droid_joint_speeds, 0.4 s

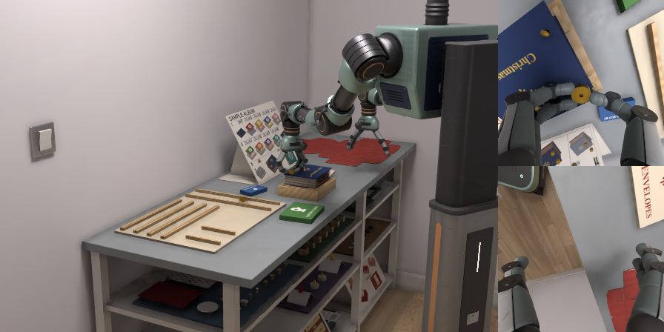R joints 45 2 50 -1 -94 -20, 639 -267 118, 0 -4 -100, 95 32 -1, 126, tips 0 -86 139, 12 85 140, -12 85 140. L joints 41 -13 48 -10 -90 -80, 617 116 86, 1 1 -100, -3 100 1, 16, tips 0 19 129, 12 -16 131, -12 -12 131. Torso joints 816. Base. Camera -1308 1383 741, 84 -47 -26, -49 -87 0

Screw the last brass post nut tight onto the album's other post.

[0.00, 0.00, 0.00, 0.00, 0.00, 0.00, 0.00, 0.000, 0.000, 0.000, 0.000, 0.000, 0.000, 0.000, 0.000, 0.000, 0.00, 0.01, 0.00, 0.01, 0.00, -2.05, 1.00, 0.000, -0.003, 0.000, 0.000, 0.000, 0.000, 0.000, 0.000, 0.000, 0.000, 0.000, 0.000, 0.000]
